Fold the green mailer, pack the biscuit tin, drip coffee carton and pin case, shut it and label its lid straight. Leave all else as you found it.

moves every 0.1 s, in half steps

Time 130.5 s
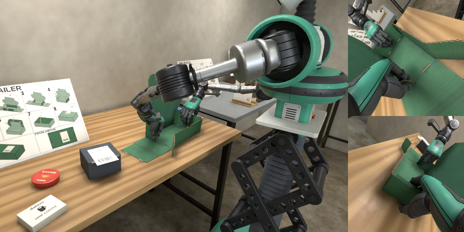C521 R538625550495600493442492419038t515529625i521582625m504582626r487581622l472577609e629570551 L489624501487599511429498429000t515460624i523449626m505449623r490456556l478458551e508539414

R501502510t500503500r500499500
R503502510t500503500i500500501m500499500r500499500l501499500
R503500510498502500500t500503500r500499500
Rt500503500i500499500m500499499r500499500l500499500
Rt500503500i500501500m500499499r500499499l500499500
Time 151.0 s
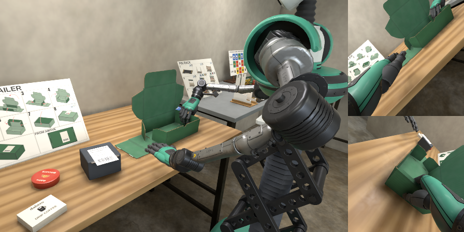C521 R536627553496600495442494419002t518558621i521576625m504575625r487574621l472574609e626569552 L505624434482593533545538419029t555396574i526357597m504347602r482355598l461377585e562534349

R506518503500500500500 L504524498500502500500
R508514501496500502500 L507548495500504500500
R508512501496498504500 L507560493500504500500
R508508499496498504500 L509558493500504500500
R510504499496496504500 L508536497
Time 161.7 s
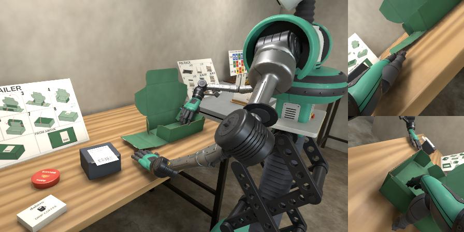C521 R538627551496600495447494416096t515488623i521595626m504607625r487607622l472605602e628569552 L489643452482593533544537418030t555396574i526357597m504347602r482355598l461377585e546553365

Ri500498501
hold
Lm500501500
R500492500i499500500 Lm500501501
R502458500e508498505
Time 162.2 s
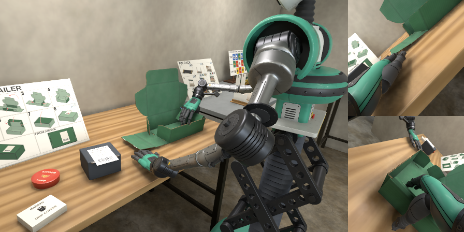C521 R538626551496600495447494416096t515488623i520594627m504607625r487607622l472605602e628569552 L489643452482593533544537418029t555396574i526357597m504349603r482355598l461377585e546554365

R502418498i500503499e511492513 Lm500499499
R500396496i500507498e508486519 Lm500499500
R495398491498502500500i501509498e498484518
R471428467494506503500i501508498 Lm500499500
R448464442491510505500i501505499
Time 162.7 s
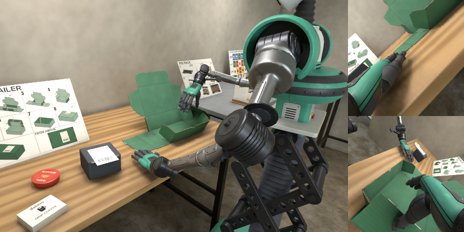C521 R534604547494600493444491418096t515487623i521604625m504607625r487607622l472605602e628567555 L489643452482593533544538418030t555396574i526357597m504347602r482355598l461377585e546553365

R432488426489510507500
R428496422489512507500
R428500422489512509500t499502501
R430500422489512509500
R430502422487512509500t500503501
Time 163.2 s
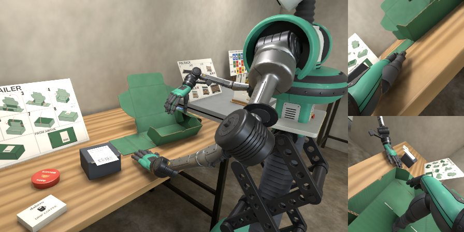C521 R518603529488598486437481424096t515485622i521606624m504607625r487607622l472605602e617570547 L489643452482593533544538418030t555396574i526357597m504347602r482355598l461377585e546554365

R430504422489512509500t500504501e461500470
R428506422491510507500e458486483
R428510424493508507500t500505502e450484478
R430518426t501506502
R435530431
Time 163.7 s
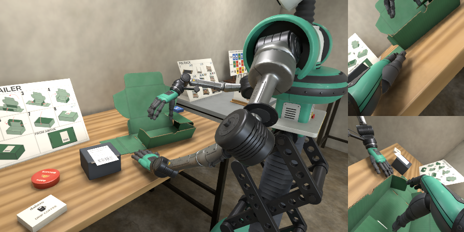C521 R499605510482596480433473431096t514487622i521606624m504607625r487607622l472605602e604567539 L489643452482593533544538418030t555396574i526357597m504347602r482355598l461377585e546554365

R457558455
R480584482t500499500
R498588500t500497499
R502572502e491496489
R502552504t500498499e490490501
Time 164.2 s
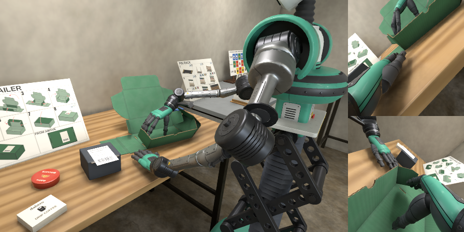C521 R493625503481596480433472431096t515489623i521606624m504607625r487607622l472605602e597566531 L489643452482593533544538418030t555396574i526357597m504347602r482355598l461377585e546554365

R500538504e490490503
R500522500
hold
hold
hold
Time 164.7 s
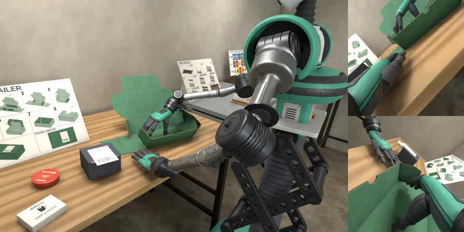C521 R493627503482596481433474431096t515486622i521606624m504607625r487607622l472605602e595564531 L489643451482593533544538418030t555396574i526357597m504347602r482355598l461377585e546554365

Rt499502501
R504512502498500502500t499503501
hold
Rm500487501r500492501l501490505
Ri500490503m499481501r500481503l498487506
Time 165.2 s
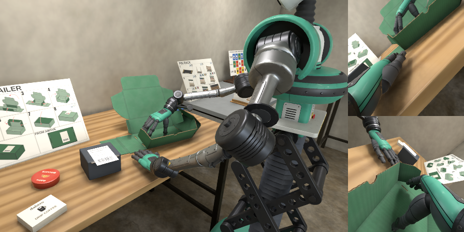C521 R493627503482597482433474431096t516487623i521606624m504600626r487603622l472600605e595564532 L489643451482593533544538418030t555396574i526357597m504347602r482355598l461377585e546554365

Ri501481504m499483501r498481503l496483507
Ri503481504m499482498r497481501l497483505
Ri502481502m500483497r498481499l498483504
Ri500481500m500484497r500481498l499483502
Ri499481499m500486498r502482497l501483501
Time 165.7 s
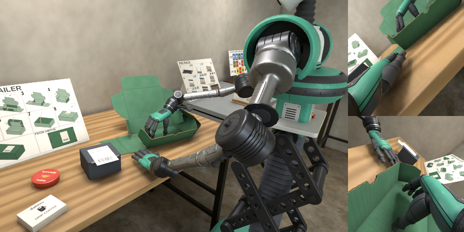C521 R493627503482597482433474431072t516487623i523575629m503573623r485571623l468573612e595564532 L489643451482593533544538418030t555396574i526357597m504347602r482355598l461377585e546554365

Ri498481498m500488499r502483495l503484499
Ri498482496m501488499r502483494l505485498
Ri498482495m501488498r502484493l504490498
Rm501487496r502486494l504493497
Ri499491496m500487496l502495498
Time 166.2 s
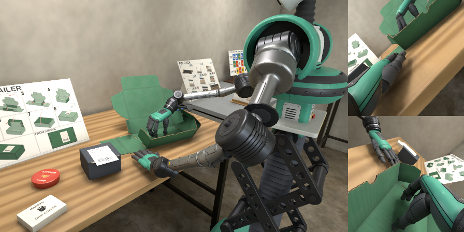C521 R493627503482597482433474431051t516487623i521551624m504556621r488549615l473555610e595564532 L489643451482593533544538418030t555396574i526357597m504347602r482355598l461377585e546554365

Ri500495497m500489496r501495498l502496498
R504500502498500502500t499511502i501527503m500524506r499530508l498528501 L505486490
R508476505498502500500t499517502i501533504m500531507r499535508 L522458466
R509460507498508500500t499517501m500529506r499531506 L532430449
R513468513500516496500t500512500 L530416447
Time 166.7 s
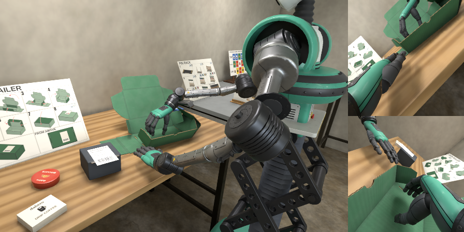C521 R494622505482597482430475433059t515504624i521578625m504578625r488578621l472581610e598565535 L493633444482593533544538418030t555396574i526357597m504347602r482355598l461377585e549546358

R514490518503518494500t500510500 L523422458
R509500513503512494500t500509500 L513446473
R503502508502506496500t500508500i500497500m500499500 L506468485
R501502506502506498500t500503500i500499500m500501500 L501478490
R501502506502506498500t500502500m500501500 L503480490
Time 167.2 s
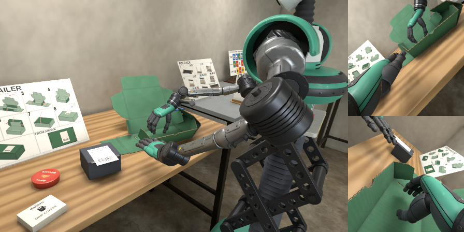C521 R496622508484598486423479440050t515514624i521578625m504579625r487580621l472582610e601566538 L495621439482593533544538418030t555396574i526357597m504347602r482355598l461377585e553533352

R504500504500504498500i500501500m500501500 L505478490
R504500504502504498500 L505478489
R505500507502506498500 L505478490e523492490
R503502506502506496500 L503478490e535506492
R505502509502508496500 L501482492e535512494
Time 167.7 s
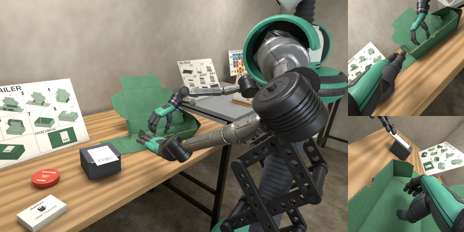C521 R496622509486598489420482443050t515514624i521579625m504580625r487580621l472582610e603566539 L496616436482593533544538418030t555396574i526357597m504347602r482355598l461377585e557531349

R508504515503514494500 L501492494
R514506522505520490500
R514506524507524489500
R514506524507524489500
R514508524505522490500
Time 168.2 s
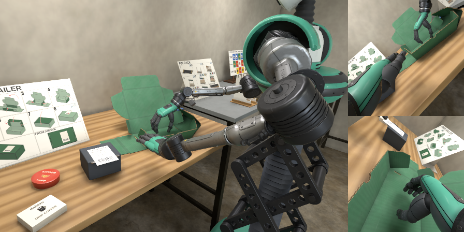C521 R500624515493600495410491458050t515515624i521579625m504580625r487580621l472582610e606567542 L496615436482593533544538418030t555396574i526357597m504347602r482355598l461377585e560531349

R514510522505522490500
R512516519505524492500
R507520513505520494500
R503526506
R500526502
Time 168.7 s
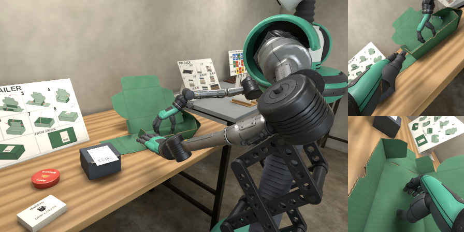C521 R502629519497600499404497472050t515515624i521579625m504580625r487580621l472582610e608568541 L496615436482593533544538418030t555396574i526357597m504347602r482355598l461377585e560531349

R500528500
R500522500
L500500500
hold
hold
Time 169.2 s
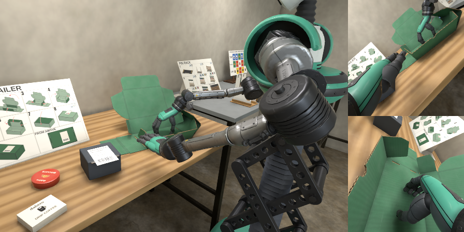C521 R502630518498600500404498472051t515513624i521579625m504580625r487580621l472582610e606568540 L497615436482593533544538418030t555396574i526357597m504347602r482355598l461377585e560531349

hold
Rt500503501
L498500502
L496500504
Rt500504500
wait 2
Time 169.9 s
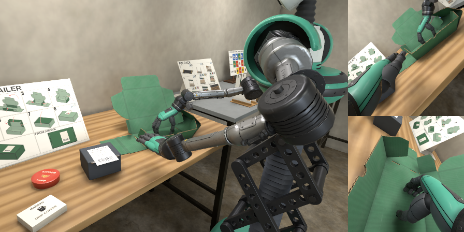C521 R502630519498600500404498472051t515513624i521579625m504580625r487580621l472582610e606568540 L497615436482593533544538418030t555396574i526357597m504347602r482355598l461377585e559531349

R517522510500496502500
R532522518500488502500t500505500
R542522525500482502500
R543520527500480502500t498495501
R541520527500478500500t497487502
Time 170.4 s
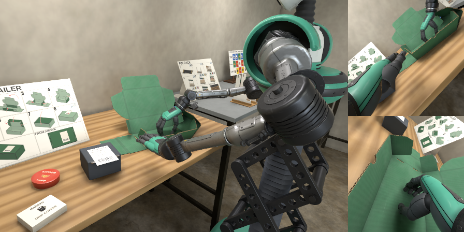C521 R508630521497600499407497462036t518529622i521579625m504580625r487580621l472582610e612568545 L496615436482593533544538418030t555396574i526357597m504347602r482355598l461377585e559531349

R542518523500474500500t496483503m500499500
R540518520500474498500t495480503
R536520518500476498500t495477503
R530520517500480498500t496475502
R526520517500484498500t496473501
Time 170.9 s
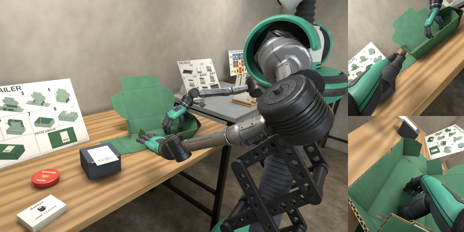C521 R514630524497600499416497446038t516526623i521579625m504579625r487580621l472582610e616567549 L496615436482593533544538418030t555396574i526357597m504347602r482355598l461377585e559531349

R521522514500490498500t497472500 L500500502
R513522509t497473500
Rt498475499
hold
Rt499480499
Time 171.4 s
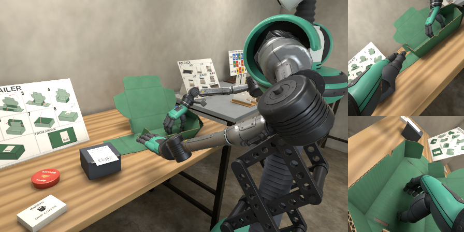C521 R516629525498600499419498441053t513511624i521579625m504579625r487580621l472582610e616567550 L496615436482593533544538418030t555396574i526357597m504347602r482355598l461377585e559531349

Rt500484499
Rt501490499
Rt501496499
Rt502501500
Rt502509501i499494499m500497499
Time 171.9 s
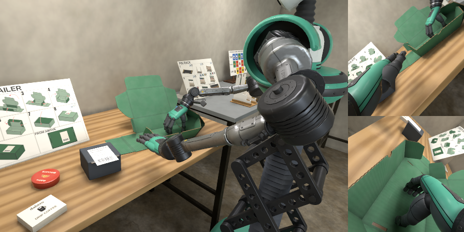C521 R516630526499600500419499441064t513500624i521579625m504579625r487580621l472582610e616567550 L496615436482593533544538418030t555396574i526357597m504347602r482355598l461377585e559531349

Rt503531499i499485497m500492498 L498500504
Rt505548492i499477495m500488497 L495500508500500502500
Rt505549490i500482496 L491498513500498504500
Rt501506500i501514503m500507502 L484498518501498506500
R496498502500500500500 L498502498500500498500
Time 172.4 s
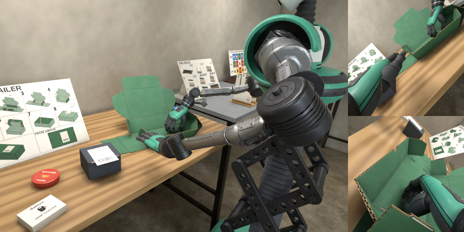C521 R517631527499600499419499441005t517541619i521557621m504566621r487579621l472582610e616567550 L495615438480592533543539419030t555396574i526357597m504347602r482355598l461377585e559533350

Rt498471506i500525505m500515504
Rt499479502i500517501
Rt500493500i500509500m500502500
R502502502500500500500i500503500m500499500 L500500500
Ri500497500 Lt501500500
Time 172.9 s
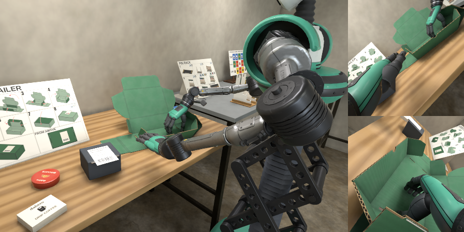C521 R517630527500600501419500441055t515512624i521584626m504580625r487580621l472582610e616566551 L496615437481592533544538419030t555396574i526357597m504347602r482355598l461377585e559532349

R500502500t500499500i500495500 Lt513509506i499505506m500503503
R500502500i500495500 Lt523535523i497513513m500514512r501506507l500501502
Rt500501500i500496500m500499500 Lt512565540i496529522m500529519r503513512l503505506
Ri500496500 Lt476588545i496530520m500537517r504529520l507511512
Lt445584530i497521513m500531512l509513512
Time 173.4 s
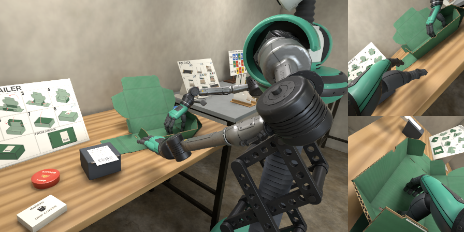C521 R517630527500600500419500441053t515512624i521580626m504579625r487580621l472582610e616566551 L496615437481593533544538419061t571454612i523382618m504374620r485369610l463382591e559532349

Rt500502500 Lt446557511i498512506m500519505r502523511l508513511
Lt469530499m500509502r501513505
Rt500503500 Lt489512497r501508503l502504503
Ri500498499 Lt493504499
Rt500503500 Lt495501499
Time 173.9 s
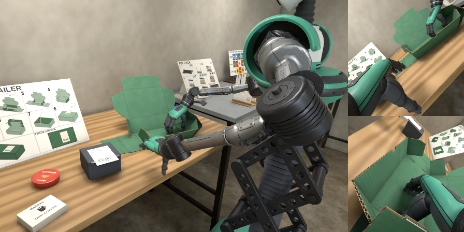C521 R517630527500600500419500441050t515513624i521578625m504579625r487580621l472582610e616566551 L496615437481593533544538419096t517512623i521394624m505393625r487393622l471395602e559532349

Lt497500500
Rt500503500i500501500
Ri500502501
hold
Lt500499500i500504501m499502500r500501500l500501501
R496496498500502500500t500503500 L500496500t500494501i500511501m499507500r500507500l501505503
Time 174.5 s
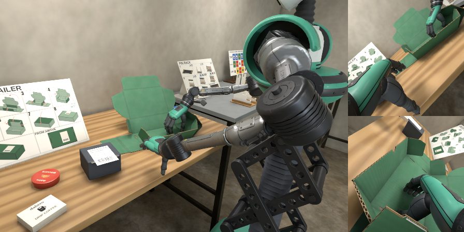C521 R517630527500600501419500441049t515514624i521579626m504579625r487580621l472582610e616566551 L496615437481592533544538419096t515512623i521395624m504394625r487393622l472395602e559532349

R490486497500504500500i500501500 L500492500t500489501i500515501m500512500r500512500l501509505
R483482492t500501500 L500488502t500485501i500513500m500512500r500512500
R475484485500502500500t500499500 L500488502t500486500i500512500m500512500r500512500l500509504e508502499
R470490479500502500500t500498500 L500488500t500488500i500512500m500512500r500512500l500509503e516506498
R464494476 L500488498t500487500i500511500m500512500r500512500l500509502e516506498
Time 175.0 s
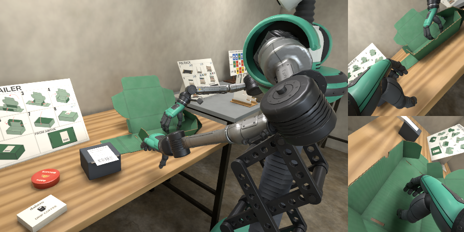C521 R511627524500600501418501443049t515515624i521579626m504579625r487580621l472582610e612565549 L496612437481593533544538419062t515492624i521418625m504413625r487413622l472410609e561532349

R474504481 L500486500t500494500i500505500m500512500r500511500l500511501e514504498
R487516491 L500488500t500495500i500504500m500505500r500505500l500506500e514504498
R498514500 L500490500t500497500m500504500r500504500l500505500e508504501
Lm500502500l500503500
Lt500495500i500503500
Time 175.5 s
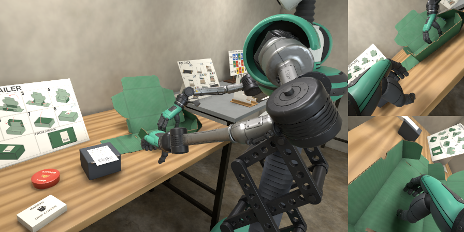C521 R509629522500600500417500444049t515515624i521579626m504579625r487580621l472582610e608565546 L496610437482593533544538419047t515485624i521423625m504423625r487422622l472420609e563532349

Lt500501500i501500500l500501500
L500500500t500499500
Li500499500
R500500502
L502498500
R500498502
hold
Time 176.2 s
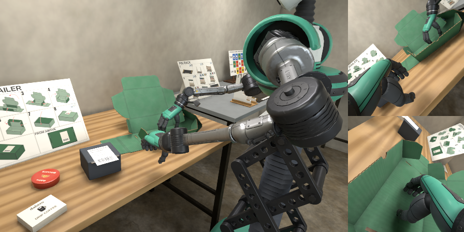C521 R509629522500600501417500444049t515515624i521579626m504579625r487580621l472582610e608565546 L496610437482593533544538419045t515483624i521423625m504423625r487422622l472420609e563532348

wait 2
L500500502
L497498506502500502500
L493496509502500504500
L488492515503500506500
L483490522503500508500e487510505
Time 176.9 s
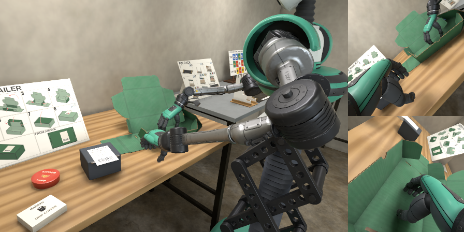C521 R509629523500600501417500444049t515515624i521579626m504579625r487580621l472582610e608565546 L495609439479592534543540419045t515483624i521423625m504423625r487422622l472420609e563534349

L479488528505500513500e483512506
L476488532505498513500e479514510
L470486535504498515500e479518512
L468486537502498516500e476520514
L466486537498498516500
